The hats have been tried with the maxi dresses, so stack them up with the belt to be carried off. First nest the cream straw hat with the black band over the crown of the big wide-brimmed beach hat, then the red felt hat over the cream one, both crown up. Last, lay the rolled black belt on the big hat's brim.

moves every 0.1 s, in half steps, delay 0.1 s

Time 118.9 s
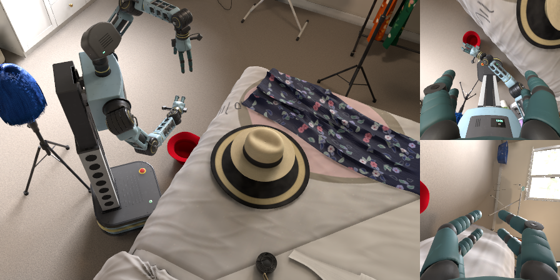C553 R474902625513537592505407537026t519479631i519521631m481521631r481479631e437855509 L481779575500600500531500405112t519566631i519434631m481434631r481566631e422739621

L480492548
L467488579
R498498500 L459484601
L454482615e442504581
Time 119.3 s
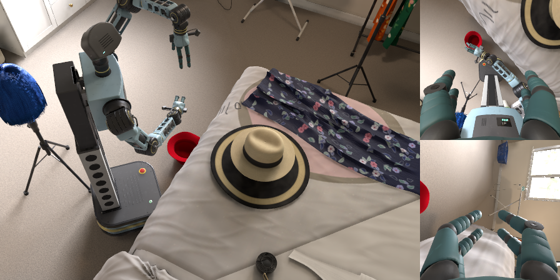C553 R474902625512537592505407537026t519479631i519521631m481521631r481479631e437855509 L478778583500600500531500405112t519566631i519434631m481434631r481566631e419738627

L453480619e438508578
L453482619e439514573
L453482619e440520569
L453482619
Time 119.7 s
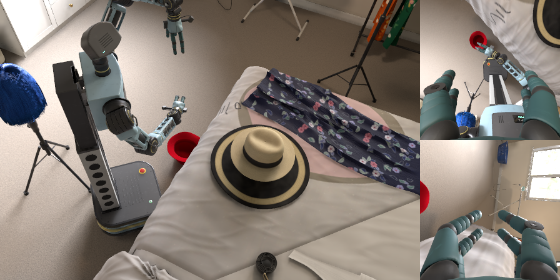C553 R474902625512538592505407537026t519479631i519521631m481521631r481479631e437855509 L470775604500600499531499405112t519566631i519434631m481434631r481566631e408740641

L453482619
L453482619
L455482619e449530546
L456482614e453528539
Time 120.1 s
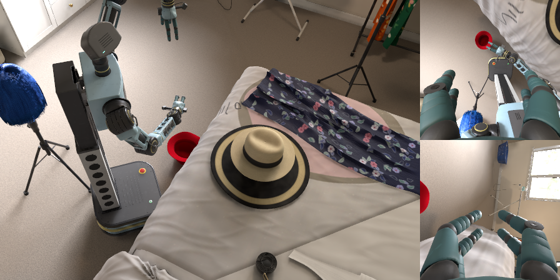C553 R474902625512538592505407537026t519479631i519521631m481521631r481479631e437855509 L462772624501600499531499405112t519566631i519434631m481434631r481566631e398745652

L459482608e458526532
L464486586e468520524
L473488563e476510512
L485492534
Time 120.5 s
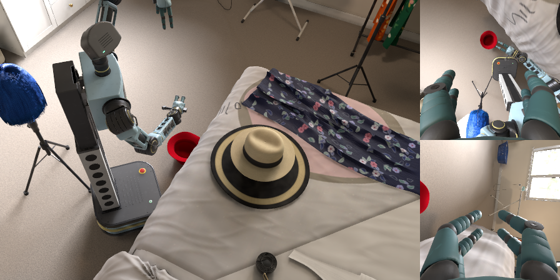C553 R474902625512538592505407537026t519479631i519521631m481521631r481479631e438855509 L456769642500600499531499405112t519566631i519434631m481434631r481566631e390749658

hold
hold
hold
hold
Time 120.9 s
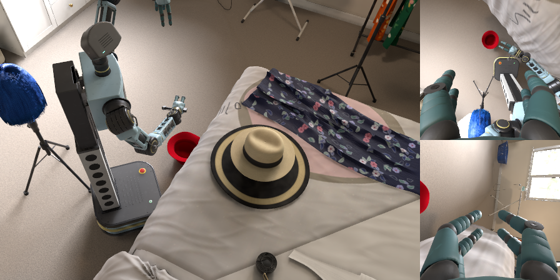C553 R474902625512538592505407537026t519479631i519521631m481521631r481479631e437855508 L455769645500600500531500405112t519566631i519434631m481434631r481566631e389750658

hold
L497498497
L497498495
hold
L497498495
hold
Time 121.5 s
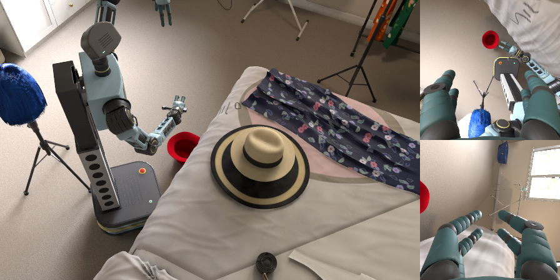C553 R474902625512538592505407537026t519479631i519521631m481521631r481479631e437855509 L454769645500600500531500405112t519566631i519434631m481434631r481566631e388750658

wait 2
R500504498 L499504496
R500512498e502512502 L499512496e500512498
R498520498e500522502 L497520497e500522498
R498528498e500534500 L498528498e502532498
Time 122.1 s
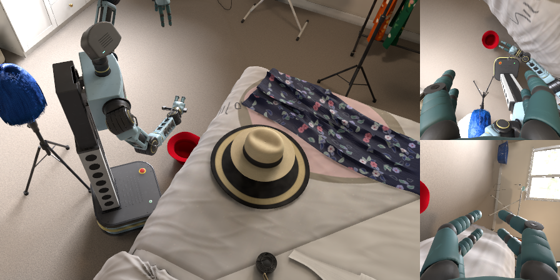C553 R474903625513538592505407537026t519479631i519521631m481521631r481479631e438856509 L454769645500600500531500405112t519566631i519434631m481434631r481566631e388750658

R500534498e500540500 L497534497e502538500
R500544498e502546502 L499544496e502546500
R500552498e502550502 L499552496e500552500
R500560498e503552503 L499558496e500556502
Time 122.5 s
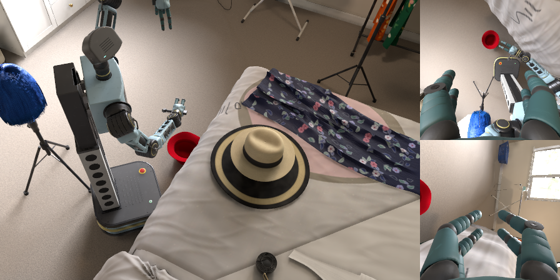C553 R474909625512538592505407537026t519479631i519521631m481521631r481479631e438862509 L454775645500600500531500405112t519566631i519434631m481434631r481566631e388756658

R500564498e502552508 L498566498e499560504
R500560498e501552506 L497560497e499558504
R500556498e501552504 L497558497e500556502
R498552498e502552502 L499550496e502554500
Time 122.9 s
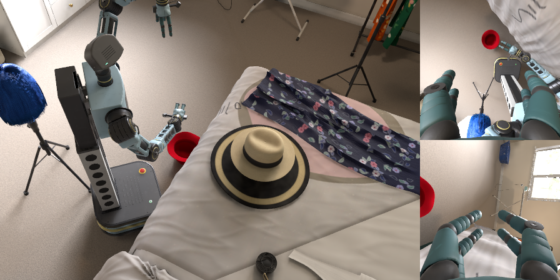C553 R474920625512538592505407537026t519479631i519521631m481521631r481479631e438871509 L454786645500600500531500405112t519566631i519434631m481434631r481566631e388766659

R498550498e502552502 L499550496e502554500
R500550498e502552502 L500550498e502552500
R500548498e500552500 L498550498e502552500
R500550498e500552502 L498550498e500552500
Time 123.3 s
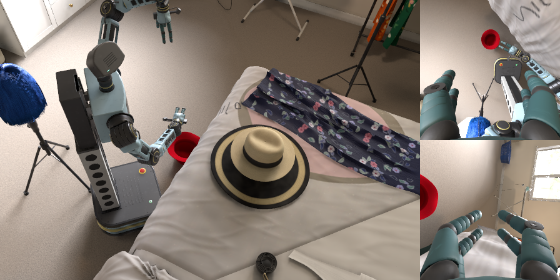C553 R474929625512538592505407537026t519479631i519521631m481521631r481479631e438880509 L454795645500600500531500405112t519566631i519434631m481434631r481566631e388775659

R500550498e500552500 L497548497e502552500
R500552498e500552502 L499552496e502552500
R500550498e500552502 L499552496e502552500
R500550498e500552502 L499550496e502552500
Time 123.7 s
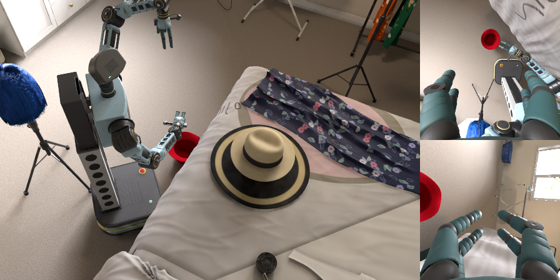C553 R474938625513538592505407537026t519479631i519521631m481521631r481479631e438889509 L454804645500600500531500405112t519566631i519434631m481434631r481566631e388784659

R498552498e500552502 L497552497e500554500
R498552498e500552502 L497552497e500554500
R498550498e500552502 L500552498e500552500
R500548498e502550502 L500548498e502552500
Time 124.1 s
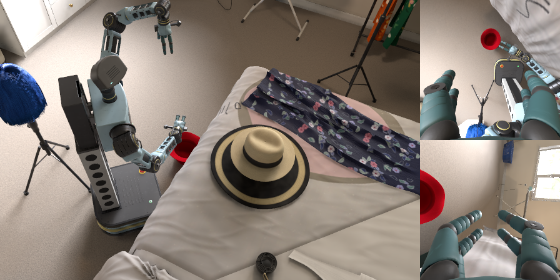C553 R474947625512538592505407537026t519479631i519521631m481521631r481479631e438898509 L454813645500600500531500405112t519566631i519434631m481434631r481566631e388793659

R500548498e502550502 L500548498e502550500
R500550498e502550502 L497548497e502552500
R500550498e500552502 L497550497e500552500
R500548498e500552500 L497548497e502552500
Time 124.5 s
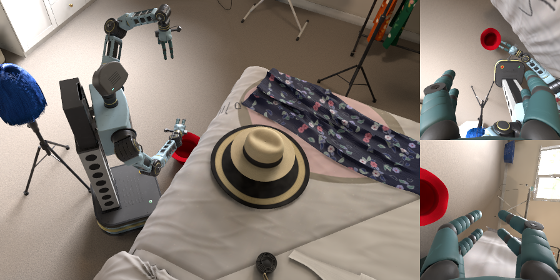C553 R474956625512538592505407537026t519479631i519521631m481521631r481479631e438906509 L454822645500600500531500405112t519566631i519434631m481434631r481566631e388802659

R500548498e500552500 L500548498e502550498
R500550498e500552502 L500550498e502552500
R500550498e500552502 L500550498e502552500
R500552498e500552502 L499552496e500554502
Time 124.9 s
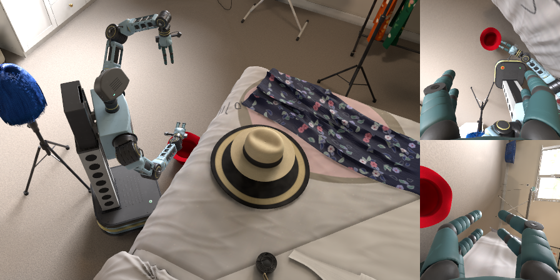C553 R474964625513538592505407537026t519479631i519521631m481521631r481479631e438915509 L454831645500600500531500405112t519566631i519434631m481434631r481566631e388811659

R498550498e500552502 L497550497e500552500
R498550498e500552502 L497552497e500552500
R498550500e500552502 L498550498e500552500
R500550498e500552502 L500552498e502552500
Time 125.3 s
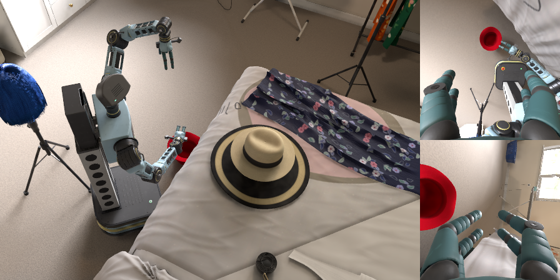C553 R474973625512538592505407537026t519479631i519521631m481521631r481479631e438924509 L454840645500600500531500405112t519566631i519434631m481434631r481566631e388820659

R500550498e500552502 L500550498e502552500
R500548498e500552500 L499548496e502550500
R500550498e502552502 L499548496e502552500
R500550500e502552502 L499548496e502552500
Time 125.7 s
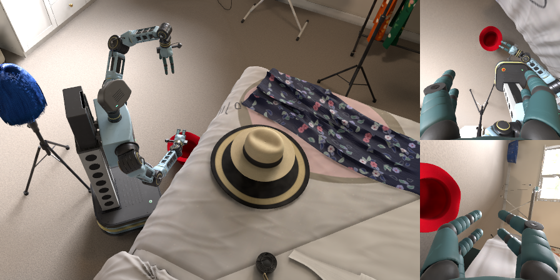C553 R474982625512538592505407537026t519479631i519521631m481521631r481479631e438933509 L454848645500600500531500405112t519566631i519434631m481434631r481566631e388828659

R500550500e500552502 L500552498e500554500
R500552500e500552502 L498552498e500554500
R500552498e500552502 L498554498e500554500
R500550498e500552500 L498550498e500552500
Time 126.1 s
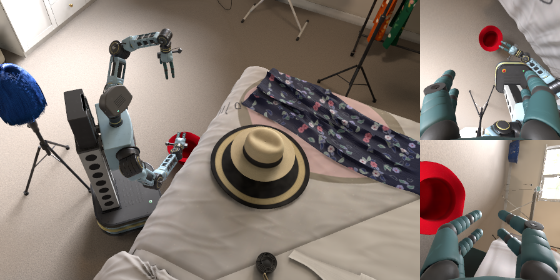C553 R474991625512538592505407537026t519479631i519521631m481521631r481479631e438942509 L454857645500600500531500405112t519566631i519434631m481434631r481566631e388837659

R500544498e500552498 L500546498e502550498
R500538498e499554496 L499538496e503546495
R498530498e499544496 L499530496e503538495
R498522498e500532498 L499520496e502528498
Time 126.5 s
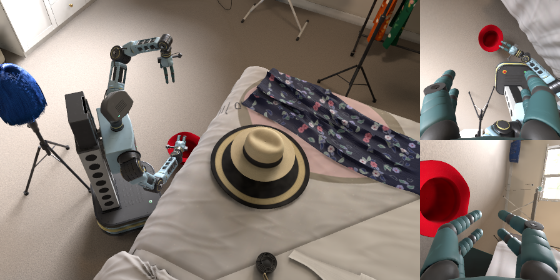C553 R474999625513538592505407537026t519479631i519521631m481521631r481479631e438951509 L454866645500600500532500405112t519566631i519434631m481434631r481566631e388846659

R498512500e500516500 L498512498
hold
hold
hold
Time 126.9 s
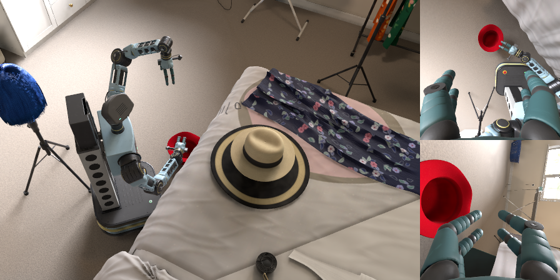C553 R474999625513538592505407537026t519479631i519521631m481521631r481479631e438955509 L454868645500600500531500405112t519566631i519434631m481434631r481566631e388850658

R494498473t500495500i500505500m500505500r500495500
R488498445502500500500
R482500420504502499500
R480498412
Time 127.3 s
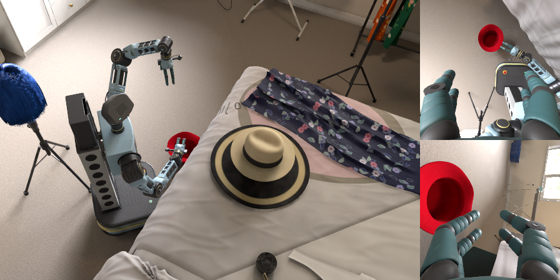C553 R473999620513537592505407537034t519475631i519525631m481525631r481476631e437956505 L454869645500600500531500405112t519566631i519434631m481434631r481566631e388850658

R481498416504502499500
R484498430504502499500
R487498454
hold
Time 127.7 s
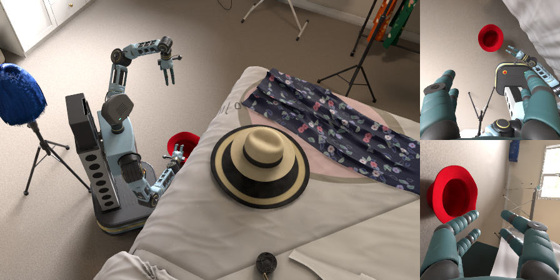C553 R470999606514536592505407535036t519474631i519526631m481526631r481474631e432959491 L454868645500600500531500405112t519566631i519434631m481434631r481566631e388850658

hold
hold
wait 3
R502500500
hold
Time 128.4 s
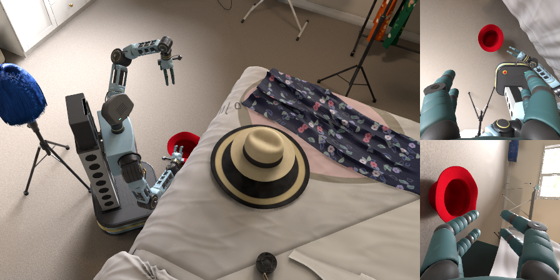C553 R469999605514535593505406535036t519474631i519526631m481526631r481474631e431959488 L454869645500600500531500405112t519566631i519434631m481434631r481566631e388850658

hold
hold
hold
R500504498 L500504498
R500514498e506514499 L500514498e500516500
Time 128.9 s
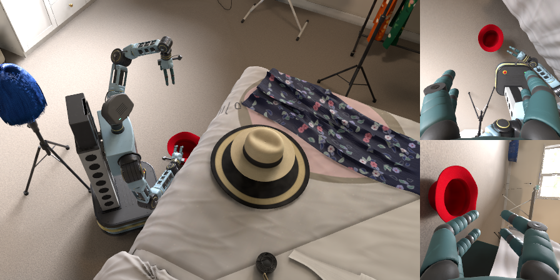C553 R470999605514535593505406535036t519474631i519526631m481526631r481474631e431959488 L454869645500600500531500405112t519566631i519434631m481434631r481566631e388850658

R500528498e506530499 L500530498e500530500
R500544500e504546499 L500544498e500544500
R502554500e504550501 L499554496e500552500
R502562500e505552503 L499562496e499558504
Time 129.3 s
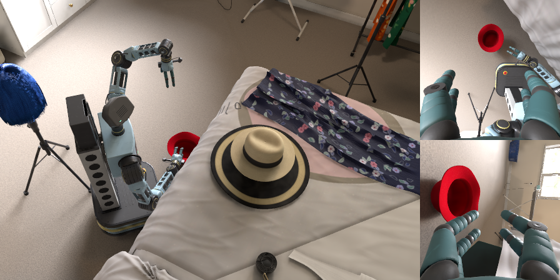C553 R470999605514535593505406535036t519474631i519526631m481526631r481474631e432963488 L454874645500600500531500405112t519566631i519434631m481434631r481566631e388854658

R500560498e504552501 L498558498e498556502
R500556498e502552502 L498554498e500554502
R500552498e500552500 L500550498e500552500
R500552500e500552502 L499552496e500552500
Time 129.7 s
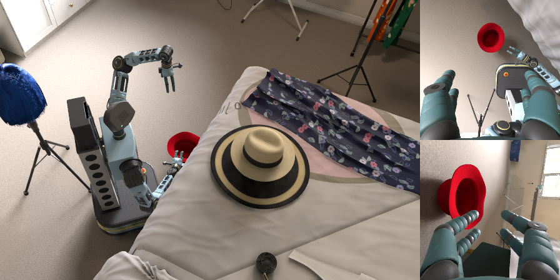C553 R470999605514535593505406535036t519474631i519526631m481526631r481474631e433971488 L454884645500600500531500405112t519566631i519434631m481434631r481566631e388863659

R500552500e500552502 L500552498e500554500
R500550500e500552500 L500550498e500552500
R500550498e500552500 L500550498e502552500
R500548498e500552500 L500548498e502550500
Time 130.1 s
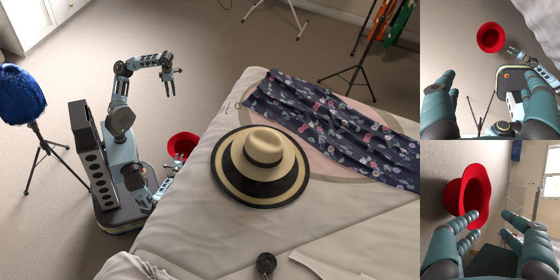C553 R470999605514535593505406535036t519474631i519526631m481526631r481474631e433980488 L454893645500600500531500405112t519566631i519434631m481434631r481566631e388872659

R500550498e500552500 L498548498e500552500
R500550500e500552500 L498548498e500552500
R500552500e502552500 L498550498e500552500
R500552500e502552500 L500552498e500552500
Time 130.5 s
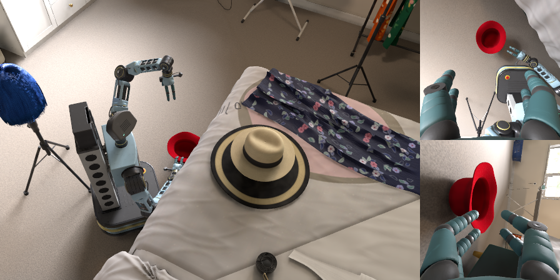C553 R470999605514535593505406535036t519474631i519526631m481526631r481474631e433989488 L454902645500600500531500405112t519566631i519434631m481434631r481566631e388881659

R500550500e500552500 L500550498e502552500
R498550498e500552500 L500550498e502552500
R498548500e498552500 L500548498e502550500
R500542498e498552498 L500542498e502548498
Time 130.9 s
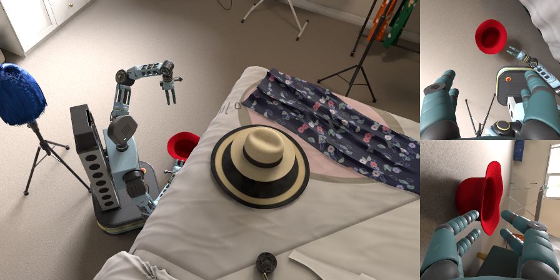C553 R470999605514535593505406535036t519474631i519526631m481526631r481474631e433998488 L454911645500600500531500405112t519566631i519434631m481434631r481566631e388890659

R500530500e495546497 L500530498e503540495
R500518500e497530497 L499516496
R500506500e498514500
Re500502500
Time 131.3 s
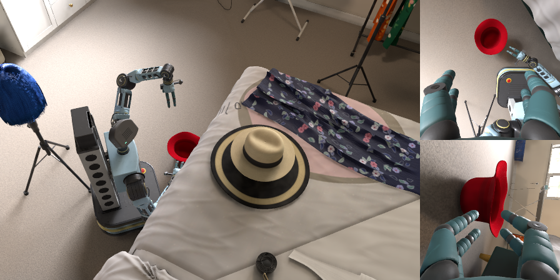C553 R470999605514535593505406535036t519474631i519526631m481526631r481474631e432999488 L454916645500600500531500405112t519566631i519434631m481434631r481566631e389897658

L498500498
hold
hold
R506504517499500504500
R510508535497502507500
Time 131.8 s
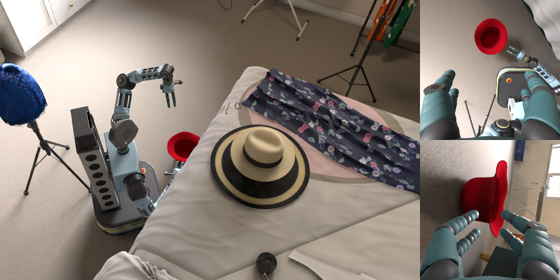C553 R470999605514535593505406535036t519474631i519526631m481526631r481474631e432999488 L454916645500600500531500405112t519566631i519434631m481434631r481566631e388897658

R513510546496504509500
R513512546494504508500
R511514541495502505500
R508514537
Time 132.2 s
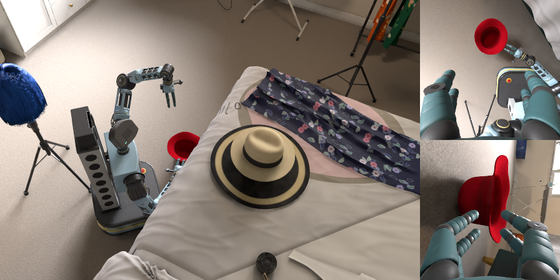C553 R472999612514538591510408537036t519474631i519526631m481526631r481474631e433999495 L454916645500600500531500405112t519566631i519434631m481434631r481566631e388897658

R505516532
R505514532
R505516530
R505514530
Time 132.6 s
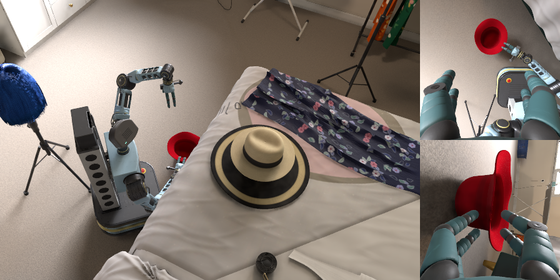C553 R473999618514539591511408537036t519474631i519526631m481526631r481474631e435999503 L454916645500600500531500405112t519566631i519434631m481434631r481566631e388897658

R502510520
R502504510
hold
hold
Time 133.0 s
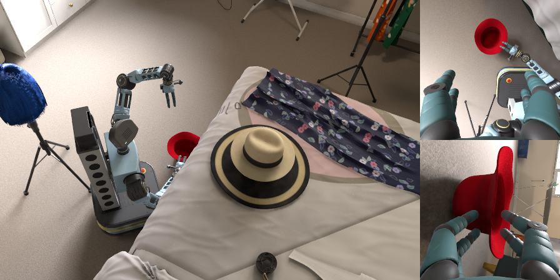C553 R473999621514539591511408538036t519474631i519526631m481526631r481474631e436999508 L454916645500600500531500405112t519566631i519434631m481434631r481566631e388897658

hold
Rt500505500i500495500m500495500r500505500
hold
Rm500495500
Rt500505500i500495500m500495500r500504500
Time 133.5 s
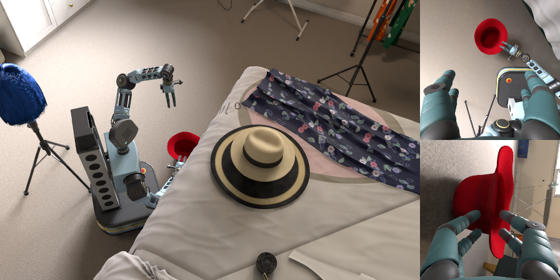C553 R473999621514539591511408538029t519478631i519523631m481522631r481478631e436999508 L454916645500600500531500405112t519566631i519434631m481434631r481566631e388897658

Rt500505500i500495500m500495500r500504500
Rm500495500r500504500
Rt500505500i500495500m500495500r500504500
Rt500505500i500495500m500495500r500504500
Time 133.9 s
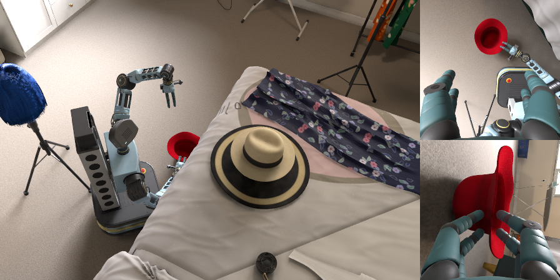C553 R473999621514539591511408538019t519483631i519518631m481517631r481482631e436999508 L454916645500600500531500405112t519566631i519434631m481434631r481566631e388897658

Rt500505500m500495500r500504500
Rt500505500i500495500m500495500r500504500
Rt500505500i500495500m500495500r500504500
Rt500505500m500495500r500504500
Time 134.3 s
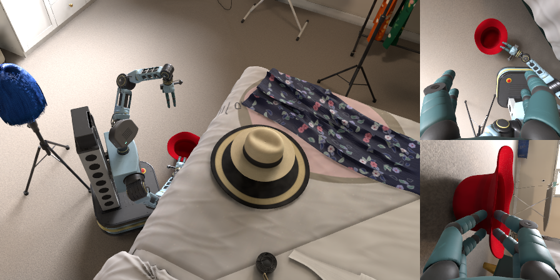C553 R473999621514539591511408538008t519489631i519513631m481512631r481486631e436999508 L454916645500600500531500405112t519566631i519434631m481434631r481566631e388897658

Rt500505500i500495500m500495500r500504500
Rt499500500i500495500m500495500r500499500
Rt500504498i500493497m500494497r500505498
Rt500513493i500481490m500482490r500518491
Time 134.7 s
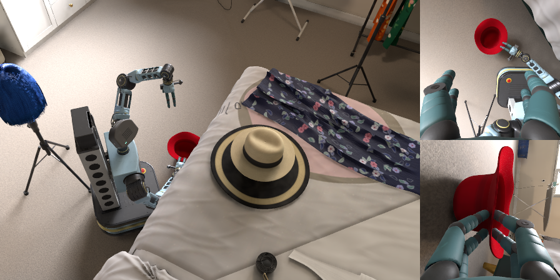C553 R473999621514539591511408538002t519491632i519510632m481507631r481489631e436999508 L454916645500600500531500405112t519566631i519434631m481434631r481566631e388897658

Rt500521488i500472482m500473482r500529483
Rt500523486i500470479m500472480r500531480
Rt500521487r500529481
Rt500521488
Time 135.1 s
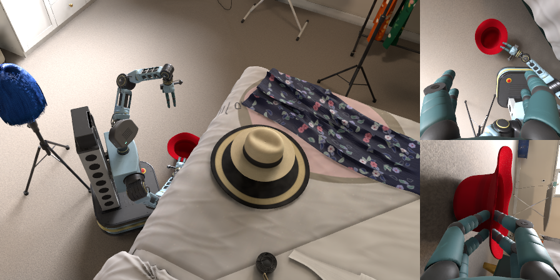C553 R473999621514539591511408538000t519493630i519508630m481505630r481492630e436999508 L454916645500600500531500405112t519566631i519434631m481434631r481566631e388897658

R500498500r500528482
hold
hold
hold
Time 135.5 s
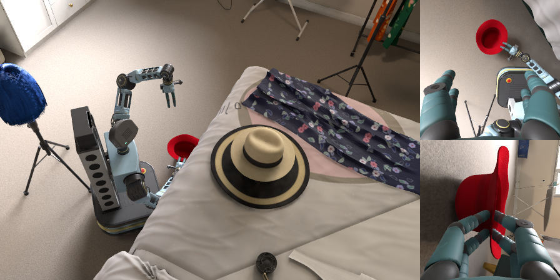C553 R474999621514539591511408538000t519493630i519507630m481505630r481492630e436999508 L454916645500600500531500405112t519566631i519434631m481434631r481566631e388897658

hold
R500496500
hold
hold
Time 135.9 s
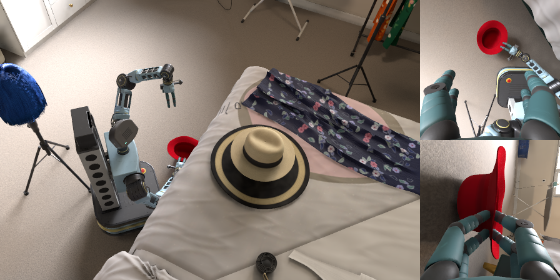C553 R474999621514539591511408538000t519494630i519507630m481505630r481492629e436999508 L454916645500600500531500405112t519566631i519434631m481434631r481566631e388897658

R500498500
hold
hold
hold
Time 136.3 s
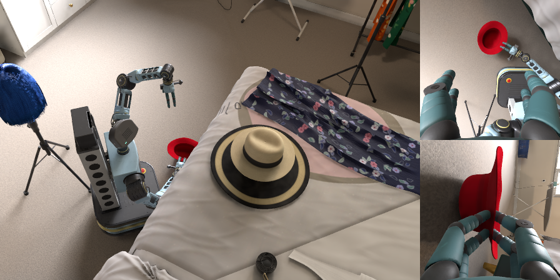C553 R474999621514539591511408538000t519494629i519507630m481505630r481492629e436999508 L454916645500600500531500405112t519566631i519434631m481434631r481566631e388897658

R500494500 L500496498
R500488500t499519489i500470479m500473481e504490499 L500490498e500490500
R500480500e502482500 L500482498e500482500
R498470500e502472500 L500472498e500472500
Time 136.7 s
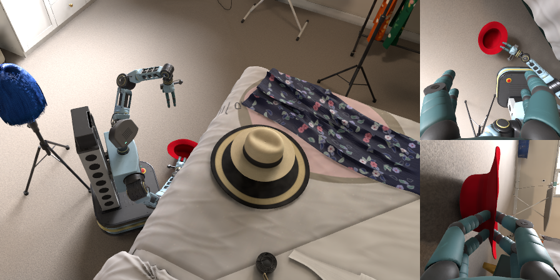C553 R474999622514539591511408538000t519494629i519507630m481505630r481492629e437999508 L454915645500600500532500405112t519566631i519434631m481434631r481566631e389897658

R498462498e500464500 L500464498e500466500
R498454498e500458500 L500456498e500458502
R500446498502500500500e500450498 L498450498e500452500
R500440498e501448496 L498442498e502448500
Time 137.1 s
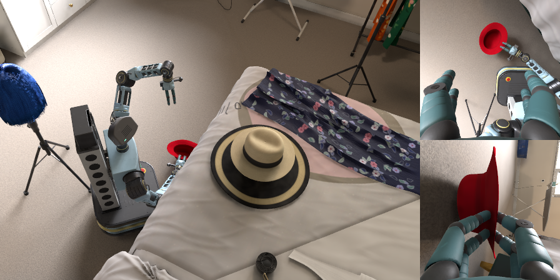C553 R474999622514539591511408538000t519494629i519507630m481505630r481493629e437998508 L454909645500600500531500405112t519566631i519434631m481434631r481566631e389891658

R500434498e503448493 L498436498e503444497
R500432498e503448493 L500434498e503442495
R498438500e501448496 L500440498e502444498
R498442500i500469478r500527483e500448500 L500446498e502448500
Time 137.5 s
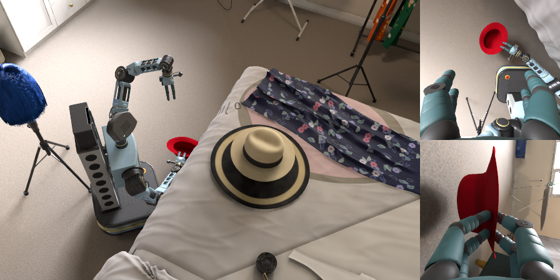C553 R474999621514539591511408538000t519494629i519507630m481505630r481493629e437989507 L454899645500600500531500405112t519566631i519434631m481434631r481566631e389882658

R498446500e500448500 L500448498e500450502
R500444498e500448500 L500448498e500448500
R500444498e500448500 L499446496e500446500
R500442498e500448498 L499444496e500446500
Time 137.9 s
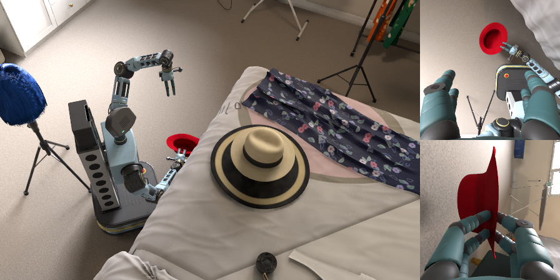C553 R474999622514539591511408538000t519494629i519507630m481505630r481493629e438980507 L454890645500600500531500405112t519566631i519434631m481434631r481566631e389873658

R498444500e500448500 L500446498e500448500
R498442500e500448498 L498444498e502448500
R498444498e500448500 L498446498e500450500
R500446498e498448500 L498448498e500448502
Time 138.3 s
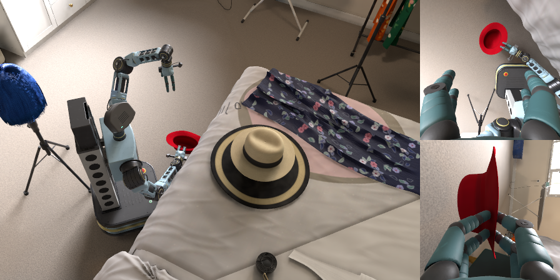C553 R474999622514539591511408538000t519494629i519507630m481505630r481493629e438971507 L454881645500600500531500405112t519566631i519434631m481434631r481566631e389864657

R500444498e500448500 L500446498e500448500
R500444500e500448500 L500446498e502448500
R498444498e500448498 L499446496e502448500
R498446498e500448500 L499448496e500448502
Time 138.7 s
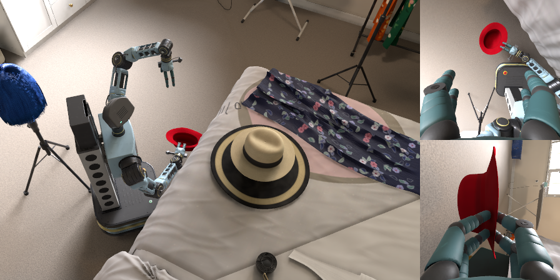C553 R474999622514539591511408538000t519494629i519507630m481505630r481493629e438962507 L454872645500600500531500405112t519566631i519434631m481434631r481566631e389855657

R498446498e498446500 L500448498e500448502
R500442498e500446500 L498444498e500446500
R500442498t500518490i500469477r500526484e500446500 L498444498e500446500
R500444498e500446500 L497446497e500446500
